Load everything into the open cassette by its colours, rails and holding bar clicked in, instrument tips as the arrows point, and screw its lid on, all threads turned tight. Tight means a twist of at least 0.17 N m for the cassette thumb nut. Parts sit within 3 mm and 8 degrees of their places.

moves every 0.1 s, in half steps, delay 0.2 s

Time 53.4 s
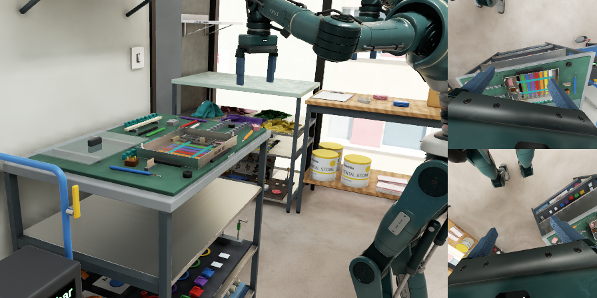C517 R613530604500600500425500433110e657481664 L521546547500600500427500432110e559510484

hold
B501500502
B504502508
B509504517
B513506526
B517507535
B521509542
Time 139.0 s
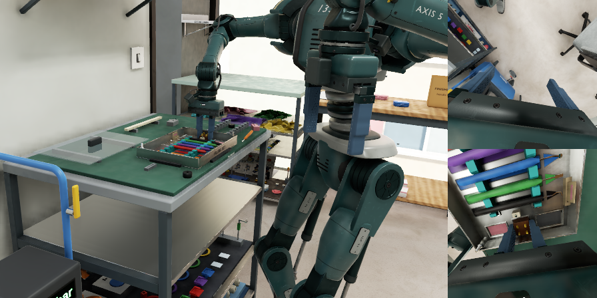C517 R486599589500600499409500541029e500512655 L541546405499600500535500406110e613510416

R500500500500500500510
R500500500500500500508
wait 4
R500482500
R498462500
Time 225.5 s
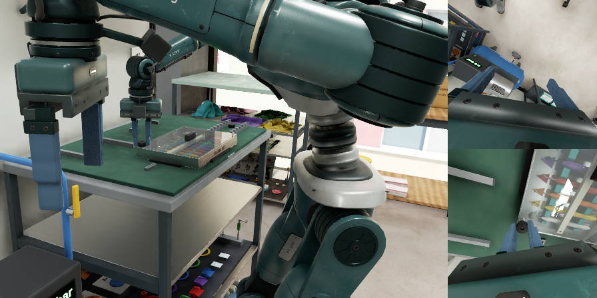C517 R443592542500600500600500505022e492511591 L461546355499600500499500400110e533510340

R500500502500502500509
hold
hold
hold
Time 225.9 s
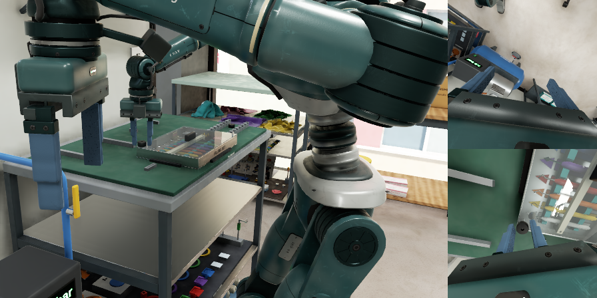C517 R443592542500600500600500504031e493511591 L461546355499600500499500400110e533510340

hold
R500486500
R503470503500500500503
R513466522500494500500
R526470541500488500500
R544482568500484500500
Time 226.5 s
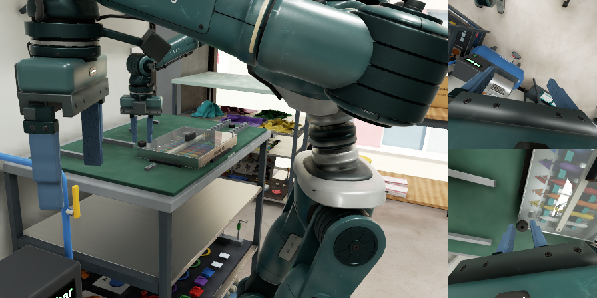C517 R444588543500600500600500504034e495509593 L461546355499600500499500400110e533510340

R557494590500478500500
R566500600500476500500
R568500602500474500500
R568502602500474500500
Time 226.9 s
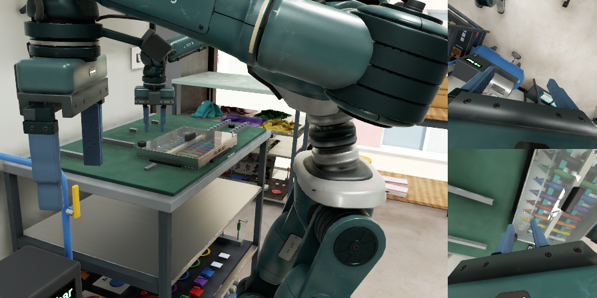C517 R454585559500600500598500518034e513508604 L461546355499600500499500400110e533510340

R566502602502474500500
R566500602502474498500
R566500602500474498500
R568500603500474500500
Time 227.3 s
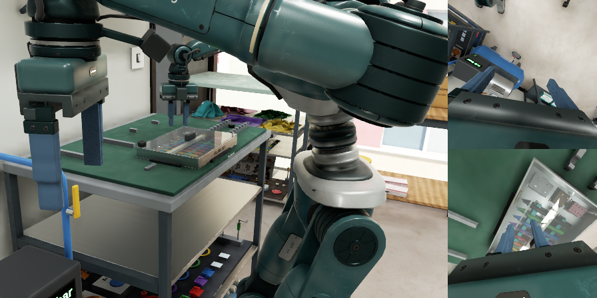C517 R471585583500600500592500539034e537508609 L462546355499600500499500400110e533510340

R568500603502474500500e592504491
R566500602502474500500e583506487
R566500600500474500500e573506486
R568500602500474500500e560504484
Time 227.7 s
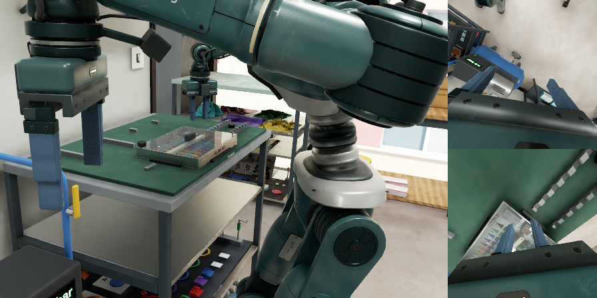C517 R484585602500600500584500554034e557508607 L462546355499600500499500400110e533511340

R568502602502474500500
R568500600502474498500
R562502595500476498500
R550516577500480500500e513504495
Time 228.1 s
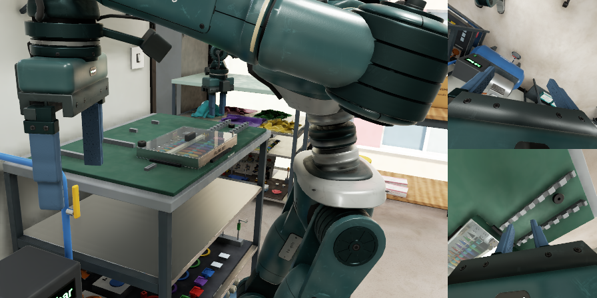C517 R499586623499600499573501568034e569508604 L462546355499600500499500400110e533510340

R535530554502486500500e505508497
R519534529502492500500
R507532511
R500522502
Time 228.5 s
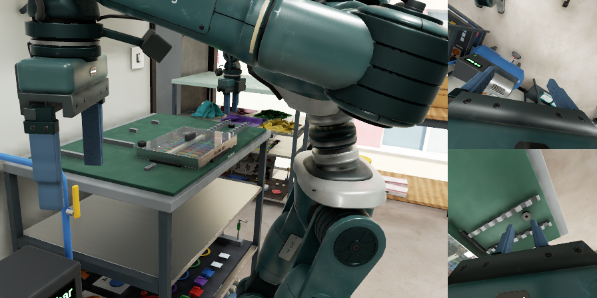C517 R509590638500600499564501577034e570509604 L462545355499600500500500400110e533510340

hold
hold
hold
hold
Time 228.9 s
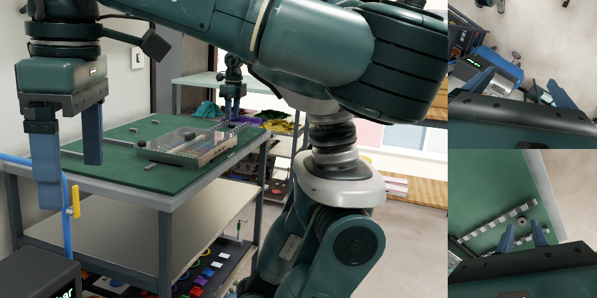C517 R509593639500600500563500578034e569509604 L462546355499600500499500400110e533510340

R500510500
R500520500
R500526500
R500526500
R500524500
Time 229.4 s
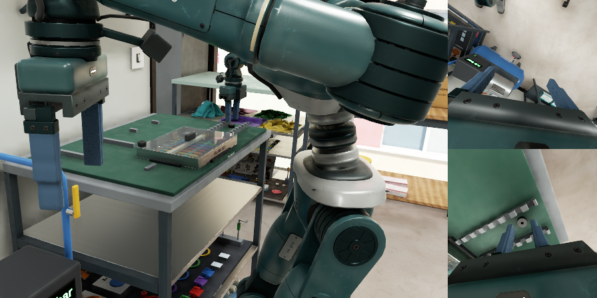C517 R509597639500600500563500578034e567509605 L461546355499600500499500400110e533510340

R500518500
R500510500
hold
hold
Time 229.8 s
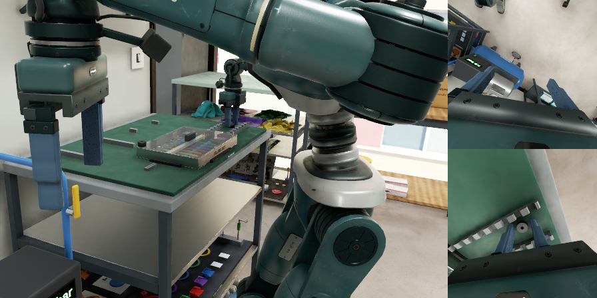C517 R509601639500600500563500578034e565509605 L461546355499600500499500400110e533510340

R500500500500500500466
hold
hold
hold
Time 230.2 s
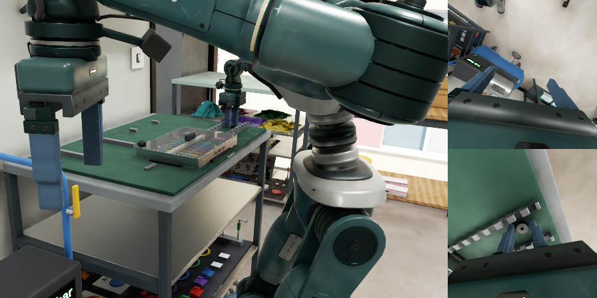C517 R509601639500600500563500578023e565509605 L461546355499600500499500400110e533510340

hold
hold
R500484500
R500466500e519502494
R502442500500498500500e527498492
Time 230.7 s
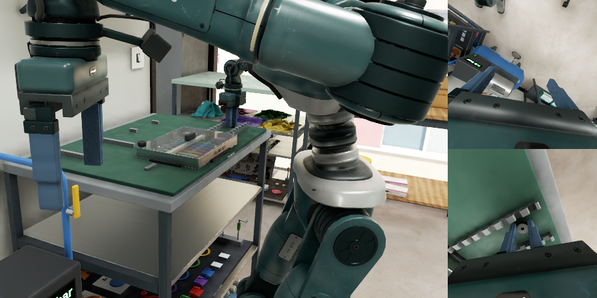C517 R509600639500600500563500578022e566509605 L461546355499600500499500400110e533510340

R500428498500494500500e530496489
R501440487500478500500
R499464476500456500500
R502486463500428498500
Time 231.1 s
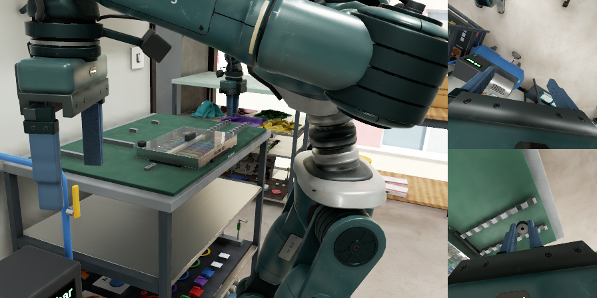C517 R509586637499600500553500585022e572509603 L461546355499600500499500400110e533510340

R501496451500408498500e519498492
R500500445498398500500e519500492
R500502445498396500500e517498492
R502502444500394498500e515494493
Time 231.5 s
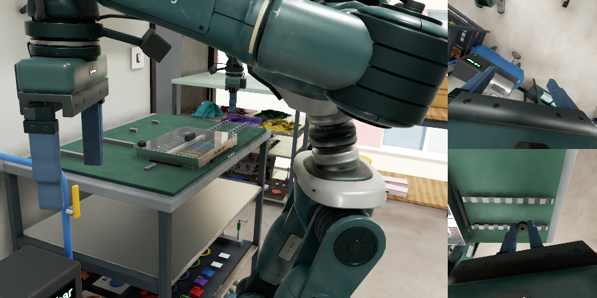C517 R509585628500600500497500600022e576508601 L462546355499600500499500400110e533510340

R501500442500394498500e513494495
R501500442498392498500e511492495
R500500445498392500500e507492496
R500500445498394500500e505492497
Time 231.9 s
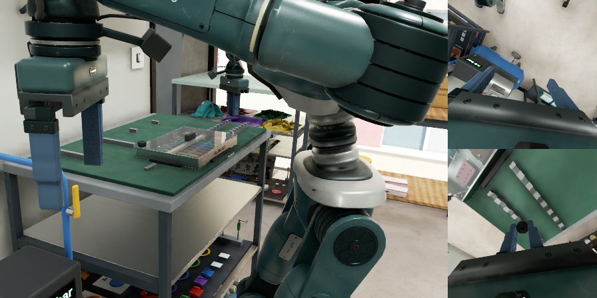C517 R509585615500600500426500568022e578506600 L462546355499600500499500400110e533510340

R501500442500394500500e503492497
R501500442500394500500e502492498 Le500508500
R501500442498394498500e496492501
R500500445498392498500e497490503
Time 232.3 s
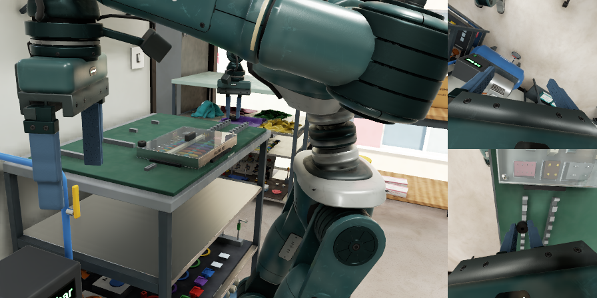C517 R509585603500600500400500495022e580504599 L462545355499600500499500400110e533510340

R500500445500392500500e495488503
R501502442500392500500e491490504
R502502444498396500500e489492505
R500502453498412498500e485494507
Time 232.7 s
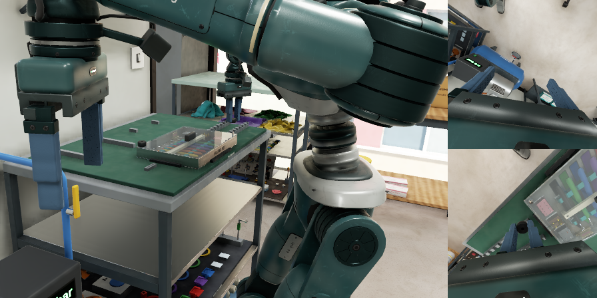C517 R509585591500600500435500424022e578502600 L462546355499600500499500400110e533510340

R500504463500430500500e487494507
R501514477500458500500
R502520489498480500500
R500516498
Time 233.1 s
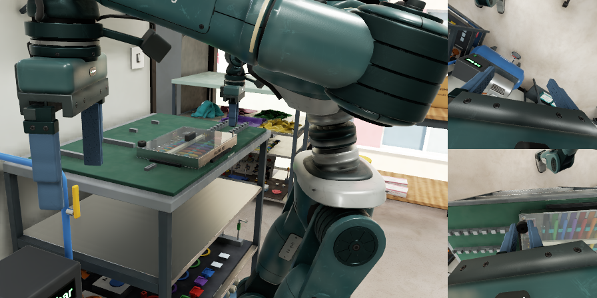C517 R509587582500600499482499402022e575501601 L462546355499600500500500400110e533510340

R500506500500498500500
hold
hold
R498500500
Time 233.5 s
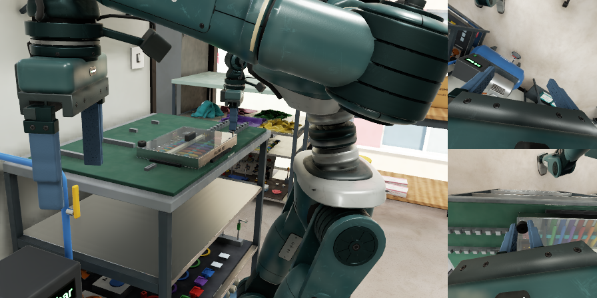C517 R509588582500600499484499401022e574501602 L462546355499600500499500400110e533510340

hold
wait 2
R502508500
R502516502502500500500
R500518502
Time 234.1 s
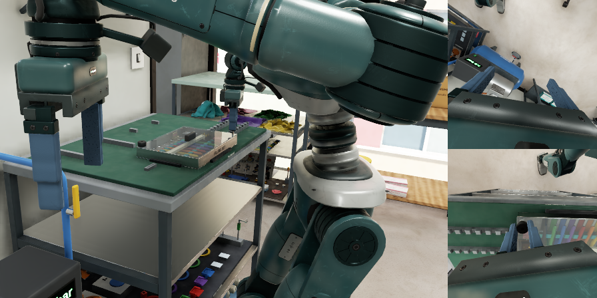C517 R509589582500600499484499401022e574501602 L462546355499600500499500400110e533510340

R500516500
R500512500
hold
hold
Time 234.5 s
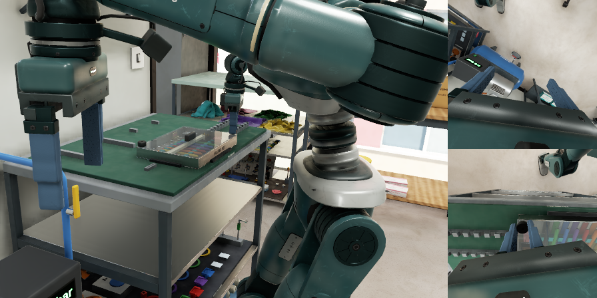C517 R510591583501600500484500401022e572501603 L462546355499600500499500400110e533510340

hold
R498504500500548502500e508508498
R498502500500594502500
R498502500500612502500e507518496
R498502500500614502500
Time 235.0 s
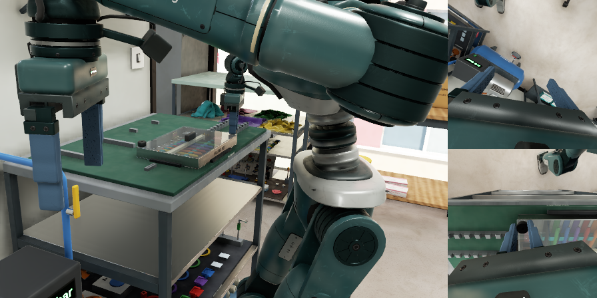C517 R510591582501600499453500412022e573502602 L462546355499600500499500400110e533511340

R498502500500616502500e507518496
R498500500500616502500
R498500500500616502500e509516494
R498500500502614500500
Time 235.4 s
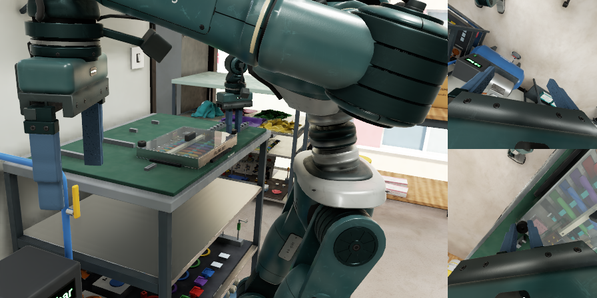C517 R509591582500600499406500467022e575506602 L462546355499600500500500400110e533510340

R498500502502614500500e511520495
R498500502500614500500
R498500502500614500500e509522494
R498500502502614500500
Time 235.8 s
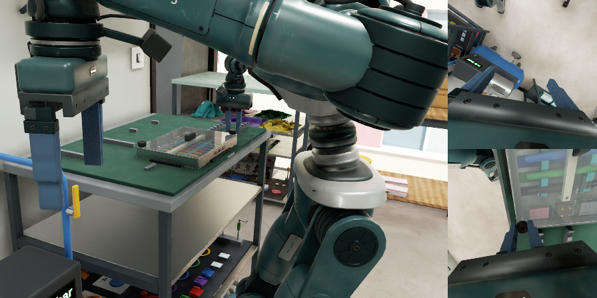C517 R509591582500600499413501549022e576509601 L461546355499600500500500400110e533510340

R499500504502614500500e507522494
R499498504502614500500
R501498504502614500500e508524492
R501498504502614500500
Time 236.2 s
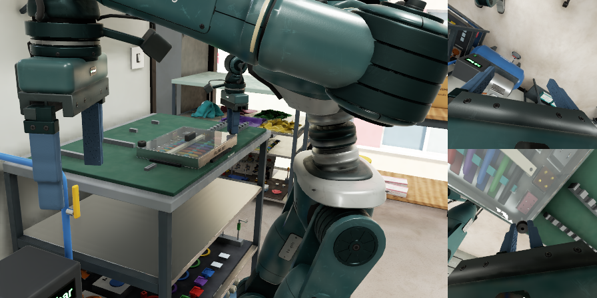C517 R509592582500600499479501598022e578514600 L461546355499600500499500400110e533510340

R501498504502614500500e510524492
R501498504502614500500
R501498504502614500500e508528490
R501498504502614500500
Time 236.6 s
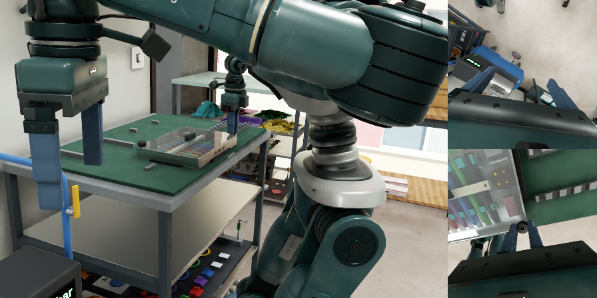C517 R509592582500600499567501574022e580519598 L461546355499600500499500400110e533510340

R501498504502614500500e510530488
R503498505502614500500e513532485
R503498505502614500500e509534484
R503498503502614500500e509534484
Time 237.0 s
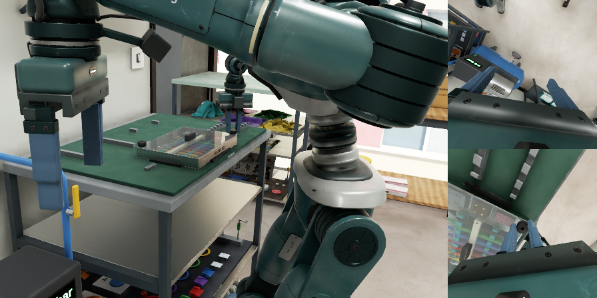C517 R509592582500600499600500510022e582525595 L461546355499600500500500400110e533510340

R503498503502614500500e506536482
R503498503502606500500e504538481
R501498506502568500500
R501498506502526500500
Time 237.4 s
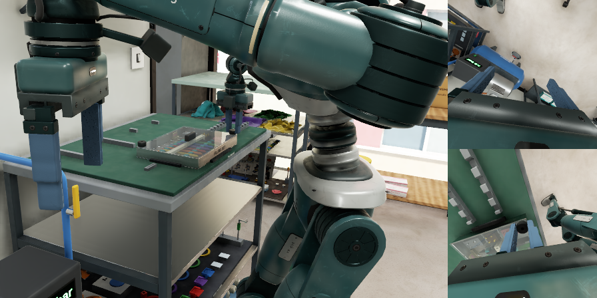C517 R509592582500600499574499433022e584533591 L461546355499600500500500400110e533510340

hold
hold
R501498506502500500510
R501498506502500500509
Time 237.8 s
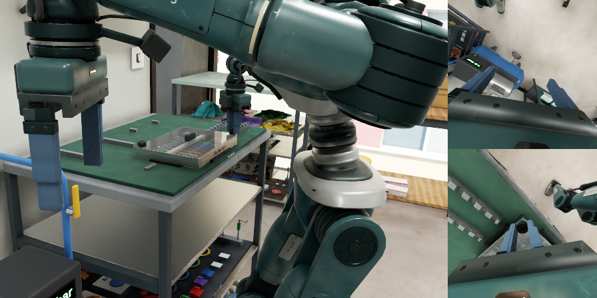C517 R509592582500600499558499419022e584534590 L461546355499600500499500400110e533510340

hold
hold
R500500498500492498500
R497500497500458498500e494486512
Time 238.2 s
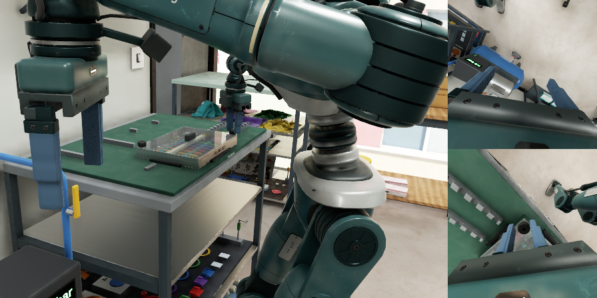C517 R509592583500600499558500419031e584534590 L461546355499600500499500400110e533510340

R497500495498420500500
R497500497498394500500e494466518
R500500498500384500500
R498500498500380500500e494464518
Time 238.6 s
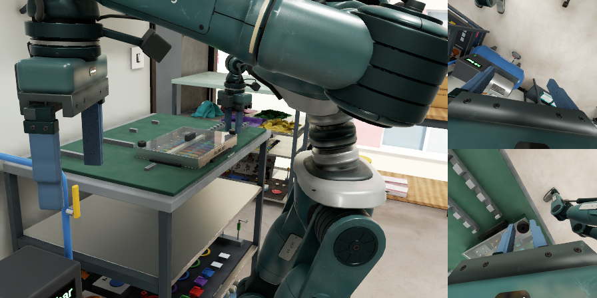C517 R509592582500600499585499448031e583529593 L461546355499600500499500400110e533510340

R500500498500380500500
R500500500500382500500e492470512
R500500498498380500500
R498500500498380500500e492474510
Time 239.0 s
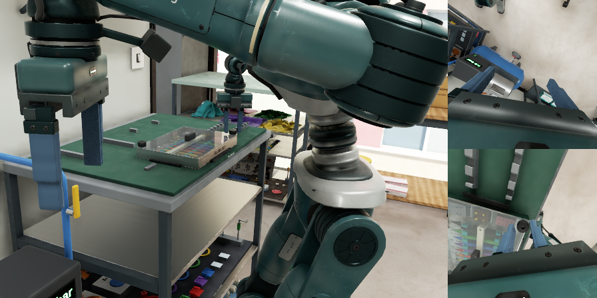C517 R509592582500600499590500543031e581521597 L461546355499600500499500400110e533510340

R500500500500380500500
R500500500500382502500e491478506
R500500498500380502500
R500500498500380500500e492478508
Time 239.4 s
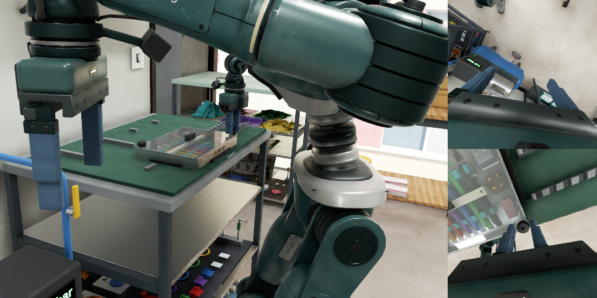C517 R509592582500600499533501594031e579515599 L461546355499600500499500400110e533510340

R500500498500380500500e491482506
R498500500500382500500
R500500500500382500500e491480506
R502500500500380500500
